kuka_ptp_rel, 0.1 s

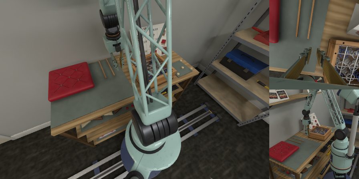R joints 36 22 132 -4 26 -2, 453 -317 139, -2 -2 -100, -50 -86 3, 26. Torso joints 108. Base. Head -58 54. Camera 19 148 687, 31 -50 -81, -85 -53 0

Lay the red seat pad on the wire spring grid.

PTP_REL {A1 -2.45, A2 0.53, A3 -1.00, A4 -0.09, A5 0.56, A6 2.84}
